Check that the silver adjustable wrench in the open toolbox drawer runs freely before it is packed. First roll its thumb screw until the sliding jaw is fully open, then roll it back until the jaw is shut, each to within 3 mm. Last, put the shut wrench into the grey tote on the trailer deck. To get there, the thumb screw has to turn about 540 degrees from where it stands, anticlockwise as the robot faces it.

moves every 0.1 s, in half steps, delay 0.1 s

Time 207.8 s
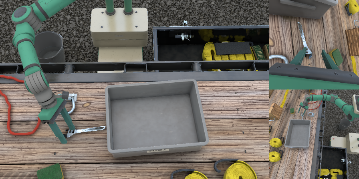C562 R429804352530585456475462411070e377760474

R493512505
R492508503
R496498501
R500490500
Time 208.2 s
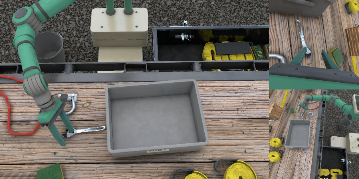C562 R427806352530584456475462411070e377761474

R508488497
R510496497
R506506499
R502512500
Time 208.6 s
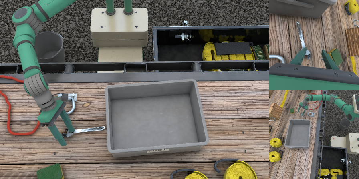C562 R429805351530585456475462411070e377760474

R492512501
R488512502
R490504503
R500492500
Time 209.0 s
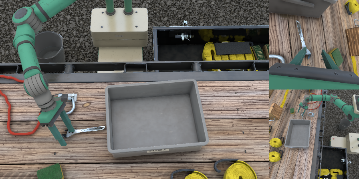C562 R428806351530585456475462411070e377761474

R506488497
R508496497
R506506499
R502512500
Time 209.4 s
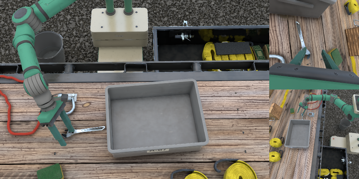C562 R428805351530585456475462411070e377760473

R495512503
R489512505
R490504503
R496492499
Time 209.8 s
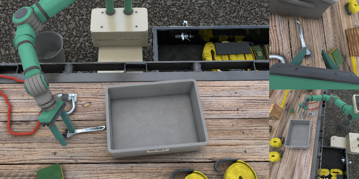C562 R428806352530585456475462411069e377760474

R505488497
R508496497
R504506501
R502512502
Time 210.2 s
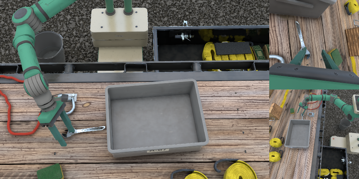C562 R428805351529585456475462411070e377760474

R498512502
R494508501
R496500499
R500490498
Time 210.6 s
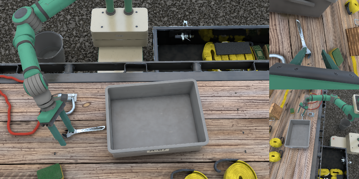C562 R427806352530585456475462411070e377760475

R506488497
R508496497
R504506499
R500512500
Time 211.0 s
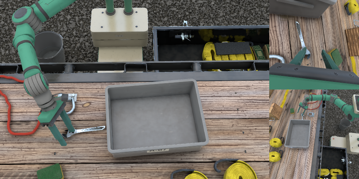C562 R429805351530585456475462411070e377759473

R494512503
R489512505
R490502503
R498492500
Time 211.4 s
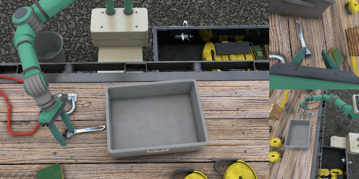C562 R428806352530585456475462411070e377760474

R506490497
R510496497
R506506497
R500512498
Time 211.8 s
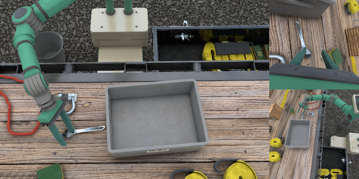C562 R429805351530585456475462411070e377759474

R494512501
R487512504
R490504503
R500490500
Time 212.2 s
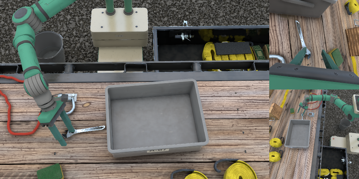C562 R428806351530585456475462411070e377760474

R502488500
R500494500
hold
hold
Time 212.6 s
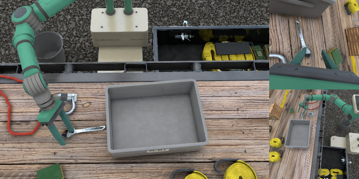C562 R427804351530585456475462411070e377759474

hold
R500500500
hold
R506500497
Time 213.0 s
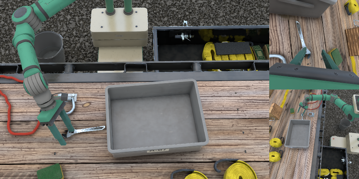C562 R428804352530585456475462411070e377759474

R508502497
R504510501
R495512503
R494512503
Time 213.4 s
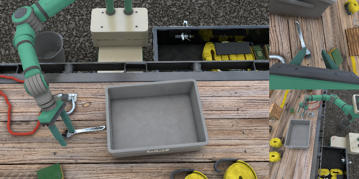C562 R428805351529585455474462411070e377760474

R494504503
R498494500
R505488497
R510492497
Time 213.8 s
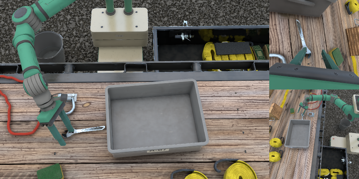C562 R427805352530585456475462411070e377760474

R508502499
R502510498e504512499
R496512501
R490512503
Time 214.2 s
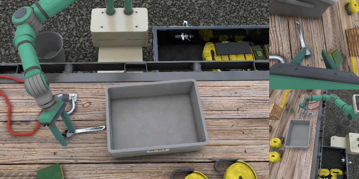C562 R429805351530585456475462411070e377760474

R488508502
R496496499
R504488499
R510490497
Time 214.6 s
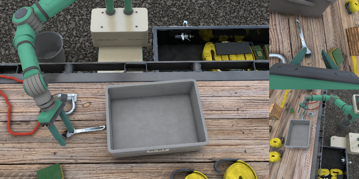C562 R427806352530585456475463411070e377761474

R508502497
R504512499
R496512499
R490512503
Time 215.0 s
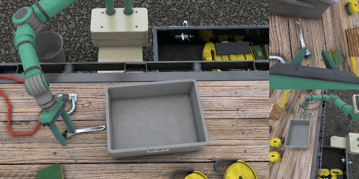C562 R429805351530585456475462411070e377760474

R488508502
R496496499
R504488499
R510490497
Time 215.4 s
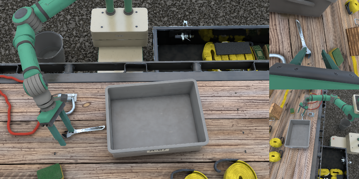C562 R427806352530585456475462411070e377760474

R508502497
R504512499
R496514499
R490512503
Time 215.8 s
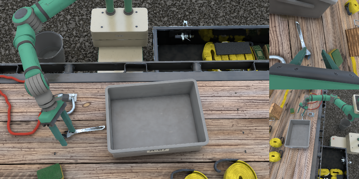C562 R429805351530585456475462411070e377760474

R488508502
R496496501
R504488499
R508490497
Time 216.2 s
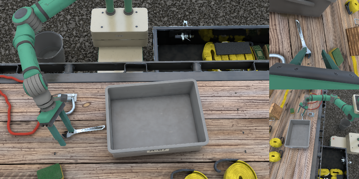C562 R427805352530585456475463411070e377760474

R508502497
R504512499
R498514502
R489512505
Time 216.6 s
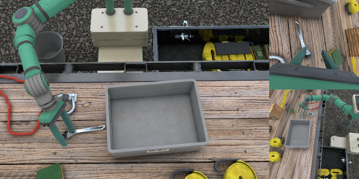C562 R429805351530585456475462411070e377760473

R487508504
R496494499
R504488499
R508492497
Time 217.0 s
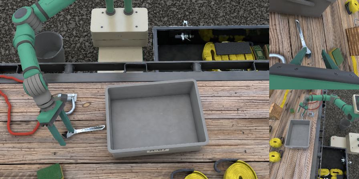C562 R427805352530585456475462411070e377760474

R508502497
R504510499
R498514502
R490512503
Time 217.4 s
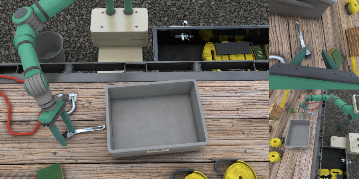C562 R429805351530585456475462411070e377760474

R488508502
R496496501
R504488499
R508490497
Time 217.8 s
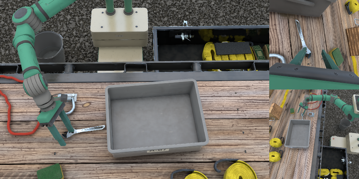C562 R427806352530585456475462411070e377760474

R508500497
R506510501
R498514500
R488514502
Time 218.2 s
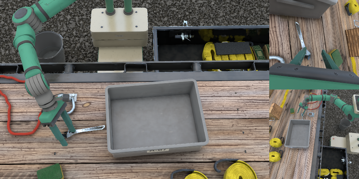C562 R429805351530585456475462411069e378760473

R483510504
R490498503
R502494502
R510494497
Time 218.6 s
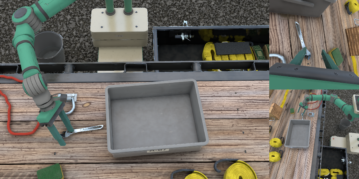C562 R427805352530585456474463411070e377760474

R513502496
R509510495
R500514498
R492514501
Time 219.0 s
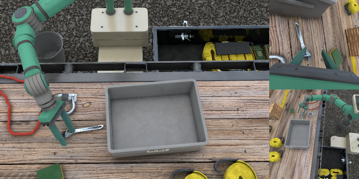C562 R429805351530585456475462411070e377760474

R490510501
R492500501
R500496500
R508496499
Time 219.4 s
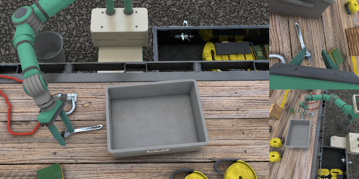C562 R428805351530585456475463411070e377759474

R508502497
R504510499
R496512501
R490514503
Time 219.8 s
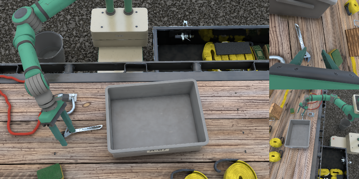C562 R429805351530585456475462411069e377760474

R488510502
R492500503
R500496500
hold
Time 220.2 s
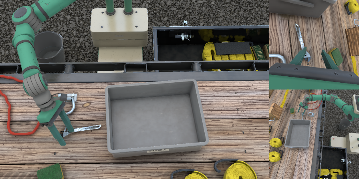C562 R428805352530585456475463411070e377759474

hold
R500498500
hold
hold
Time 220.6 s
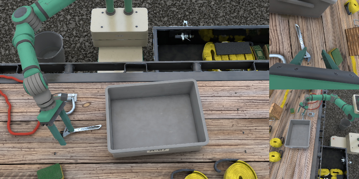C562 R428804352530585456475462411070e377759474

R488498502
R477500505
R481508503
R494514501e502516502
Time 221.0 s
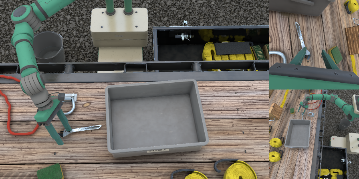C562 R424805352530585456475462411070e376759475

R494512501
R489510505
R494500503
R502490498
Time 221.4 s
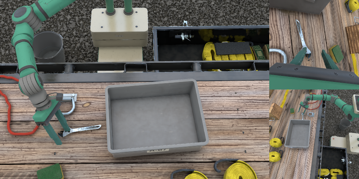C562 R423806353530585456475462411069e376761476

R508488497
R510496497
R506506497
R502514498
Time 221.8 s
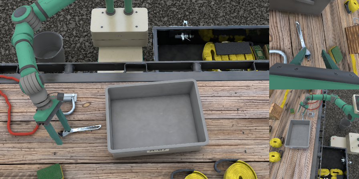C562 R424805352530585456475462411070e376760476

R494512501
R488512502
R490504503
R498492500
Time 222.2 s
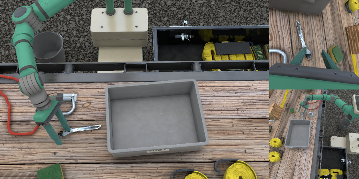C562 R423806353530585456475463411070e376761476

R506488499
R510494499
R506506497
R498514498
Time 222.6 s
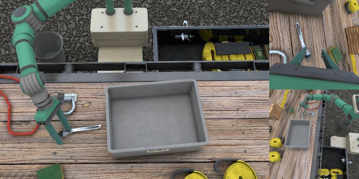C562 R425805352530585456475462411070e376760475

R490512503
R485512504
R485504504
R498490500
